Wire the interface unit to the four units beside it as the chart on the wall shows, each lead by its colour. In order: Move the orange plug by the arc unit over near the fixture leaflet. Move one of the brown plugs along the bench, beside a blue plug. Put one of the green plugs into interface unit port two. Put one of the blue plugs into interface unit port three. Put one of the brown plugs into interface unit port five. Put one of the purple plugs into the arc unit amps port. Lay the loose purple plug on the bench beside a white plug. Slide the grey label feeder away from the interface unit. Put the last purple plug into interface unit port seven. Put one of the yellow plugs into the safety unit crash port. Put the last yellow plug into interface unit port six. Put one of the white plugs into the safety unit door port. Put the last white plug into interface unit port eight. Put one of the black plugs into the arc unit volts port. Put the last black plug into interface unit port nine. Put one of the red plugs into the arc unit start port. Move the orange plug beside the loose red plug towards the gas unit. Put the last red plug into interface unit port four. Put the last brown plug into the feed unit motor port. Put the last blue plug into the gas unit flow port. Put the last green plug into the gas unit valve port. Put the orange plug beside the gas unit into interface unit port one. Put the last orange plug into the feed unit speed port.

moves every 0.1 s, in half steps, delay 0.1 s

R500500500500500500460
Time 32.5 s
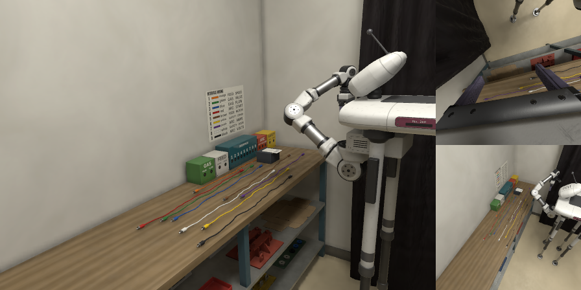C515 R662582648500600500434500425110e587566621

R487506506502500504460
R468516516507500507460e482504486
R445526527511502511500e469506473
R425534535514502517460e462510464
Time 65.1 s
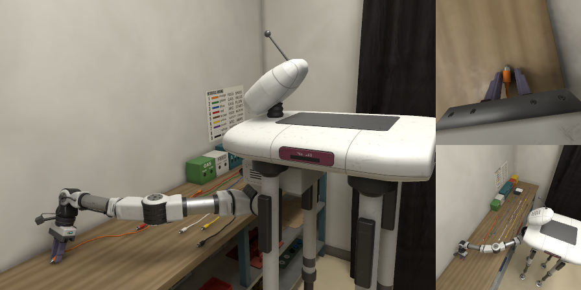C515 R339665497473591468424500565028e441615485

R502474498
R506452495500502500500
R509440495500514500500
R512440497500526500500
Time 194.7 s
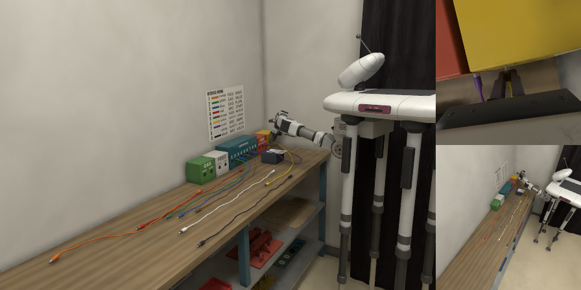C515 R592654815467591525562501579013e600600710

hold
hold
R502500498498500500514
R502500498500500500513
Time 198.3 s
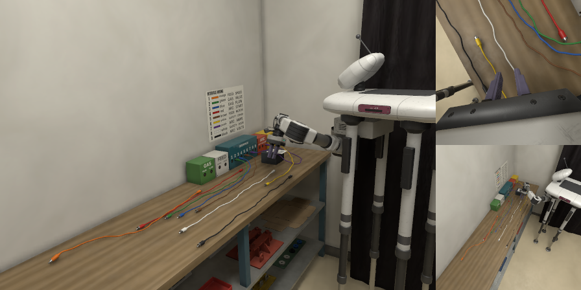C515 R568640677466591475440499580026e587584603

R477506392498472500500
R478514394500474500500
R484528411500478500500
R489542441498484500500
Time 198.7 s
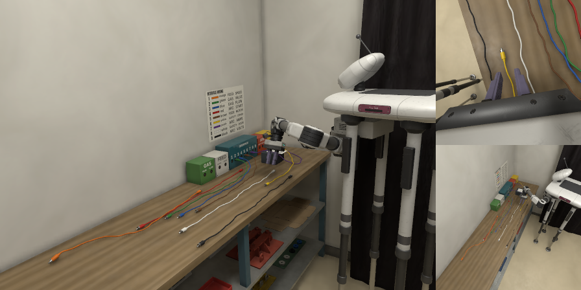C515 R563642654472591469425500566026e599587586

R495544470498490500500
R497532490
R500518498500498500500
R500508500
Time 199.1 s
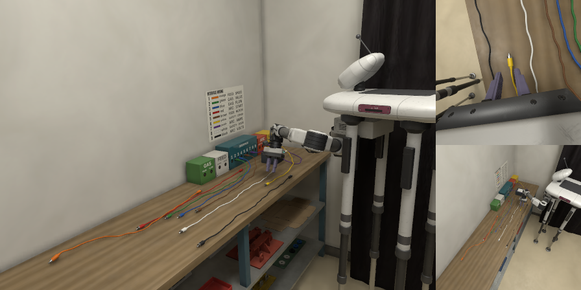C515 R562650648474590466421500562026e602590581

hold
R498502502
hold
R500500500
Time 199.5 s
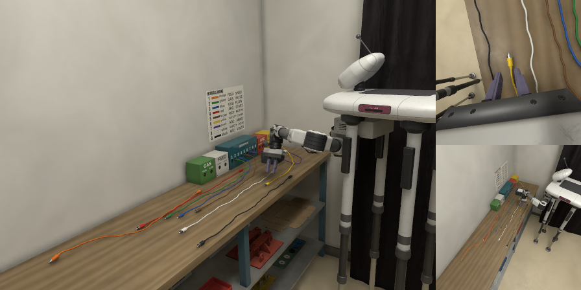C515 R562651649474590466421500561026e602591581

hold
R495506494
R486516487500502500500
R478530480500506500500
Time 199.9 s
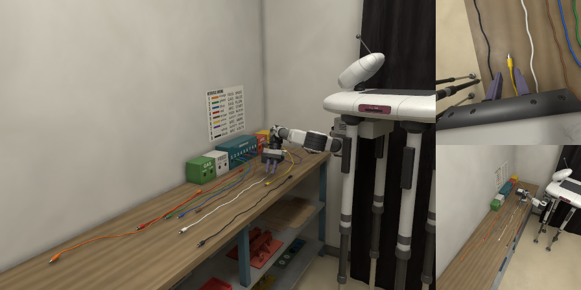C515 R561651648474590466421500561026e602591581

R473544475500508500500
R477550476
R486546485
R493536495
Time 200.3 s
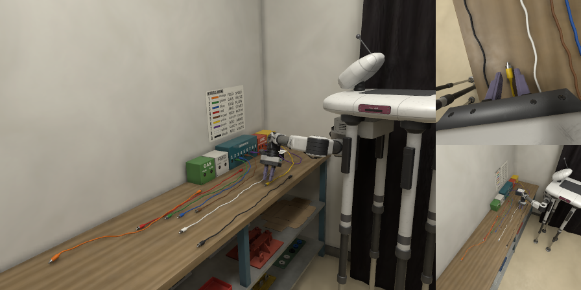C515 R556661643473591467424500564026e603596578

R498526500
R500516500
R500508500
hold
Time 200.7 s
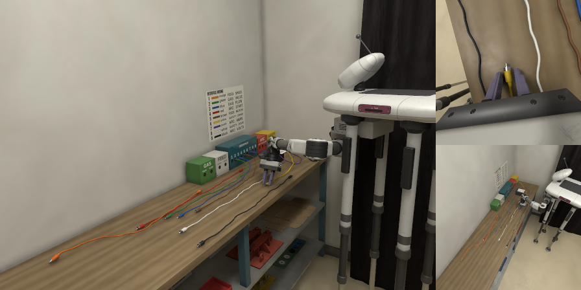C515 R556665643473591467424500564026e602599578

hold
R500502500500502500474
hold
hold
hold
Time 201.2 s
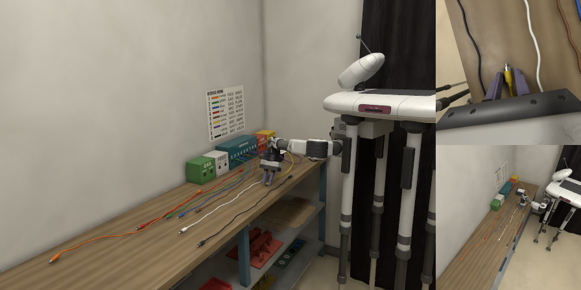C515 R556665643472590468424500565025e603599577

hold
hold
R500488500e500502500
R498464502
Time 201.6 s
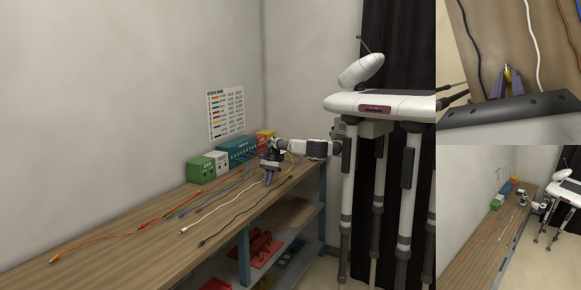C515 R556665643472591468424500565014e603599577

R493436509502506500500
R492414517500520500500
R490408535500530500500
R487420562500536500500
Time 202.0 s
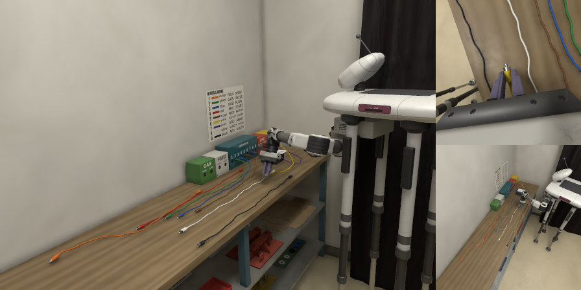C515 R554651646469591471431500572014e604594578

R488444584500538500500
R489470596500538500500
R489488600502538500500
R491496600502540500500
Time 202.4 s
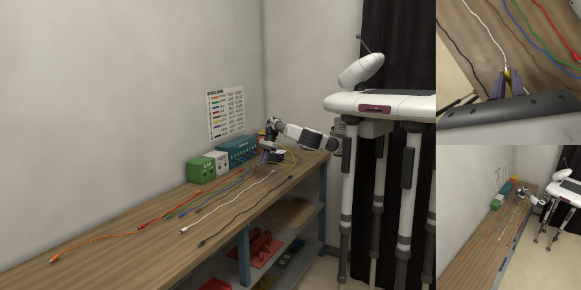C515 R552640664463591480453500588014e598589586

R493498597500540500500
R491498596500538502500
R491498594502538502500
R493498593502540500500
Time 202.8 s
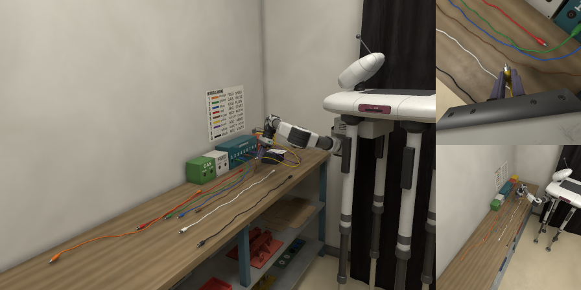C515 R550640684458591491480500598014e588589598

R493498593500540500500
R493498593500538500500
R493498593502538500500
R493498595502538500500
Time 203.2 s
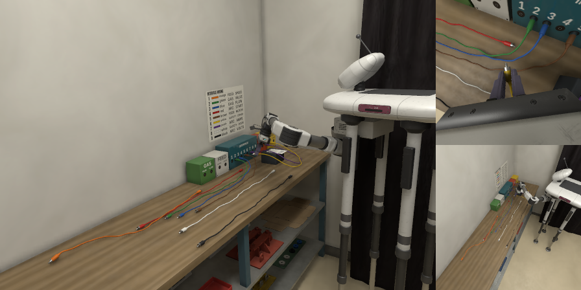C515 R548639707458591505512500599014e579591613

R493498597502538502500
R493498599500538502500
R496496603500540500500
R498492607502540500500
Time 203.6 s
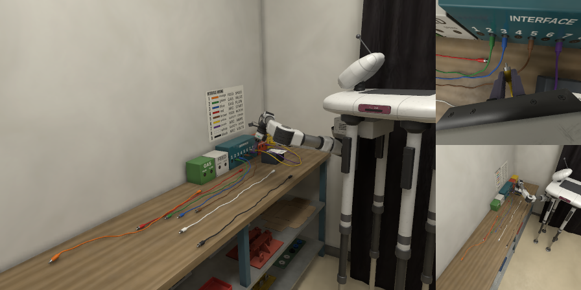C515 R547639725461591515536500593014e575592624

R502506604502538500500
R501532597502534502500
R500554572502526502500
R496562539
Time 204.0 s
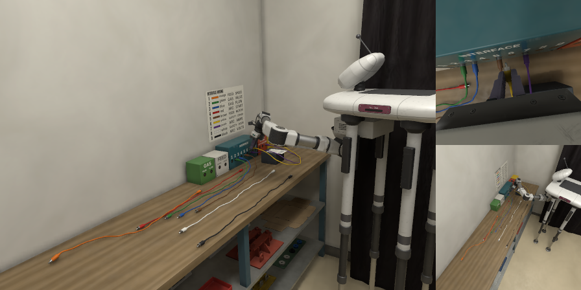C515 R547643747466591525560500580014e572596640

R495554513
R498536502
R500520500
R500510498
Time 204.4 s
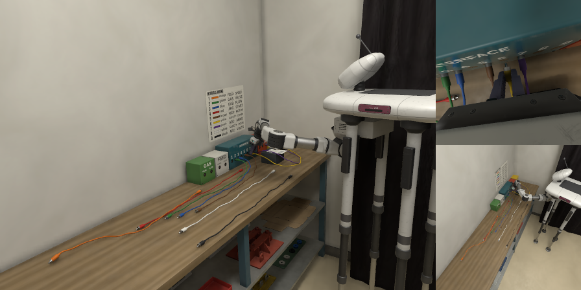C515 R547653750467590527562499578014e570602643

hold
R500500500
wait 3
R498500500498500500500
R494500501
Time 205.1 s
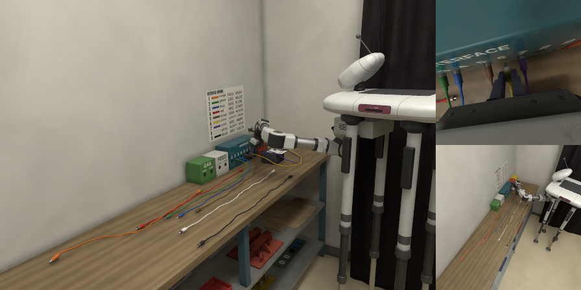C515 R547654750467590527562499579014e570603643

R492502503498498500500
R490502503
R491500505
R491498507
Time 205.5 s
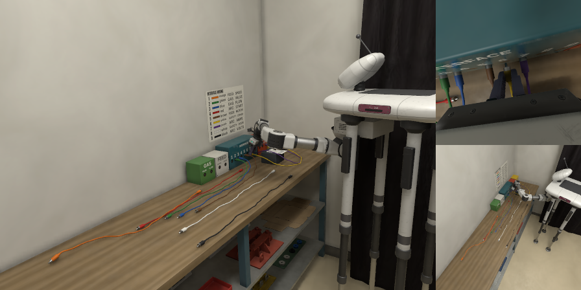C515 R545654750466591525561501579014e570603645

R489500507
R489500509
R487500510
R485500512
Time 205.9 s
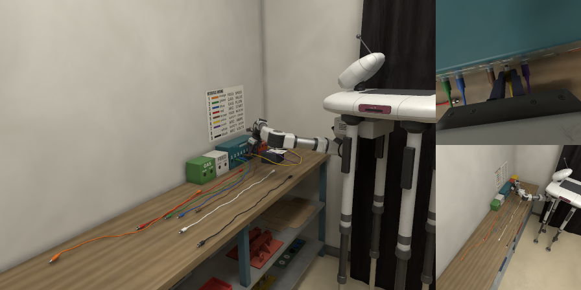C515 R544654751467591525561501579014e570603646

R483500512
R500502500500500500500
R500500500502500502500
hold
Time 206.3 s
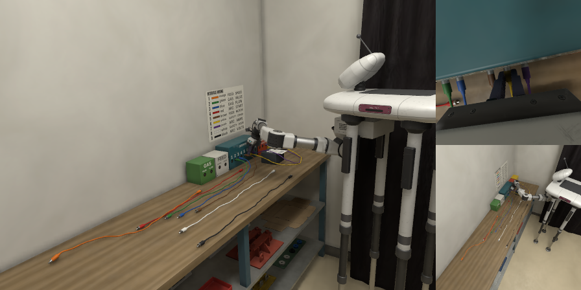C515 R543654752467591525561501579014e570603647

hold
R498500502
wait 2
R500500500
R502500500
hold
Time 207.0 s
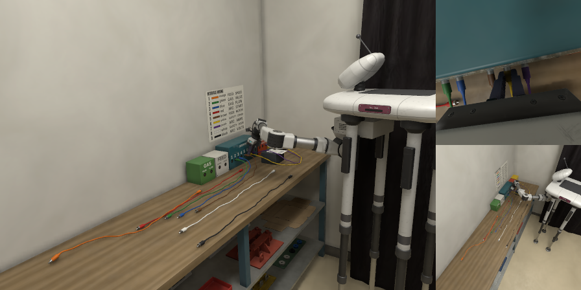C515 R543654752467591525561501579014e570603647

hold
R502500498500500500514
R502500498500500500512
hold
hold
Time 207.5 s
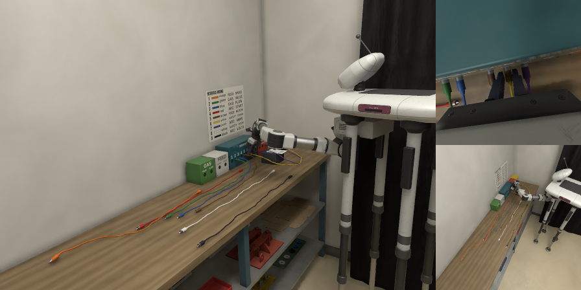C515 R543654752466591525561501579025e570603646

R502494500
R507474495
R515456486500504500500
R519448470500516500500
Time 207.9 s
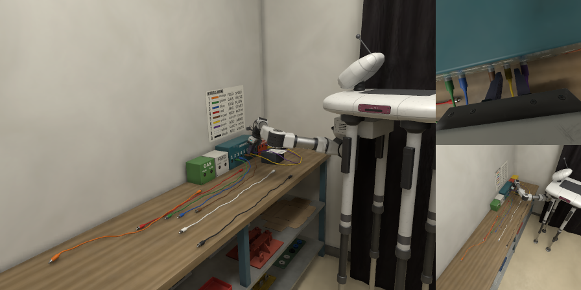C515 R545649750467591526562501578026e571601645

R523454457500526500500
R524468449500534500500
R524480445500536500500
R524490443500538500500
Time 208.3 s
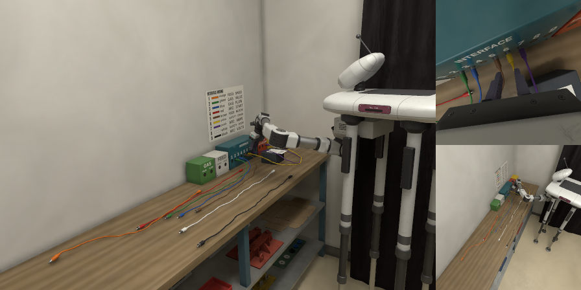C515 R549642742472591532576501565026e572599635

R522496443500538500500
R520500445500538498500
R520500447500536498500
R520500449500536500500
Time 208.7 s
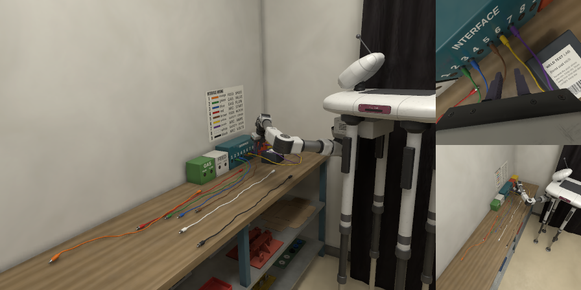C515 R554641730482591538591501542026e574603620

R518502450500538500500
R518500450500538498500
R518500450500538498500
R518500450500536500500
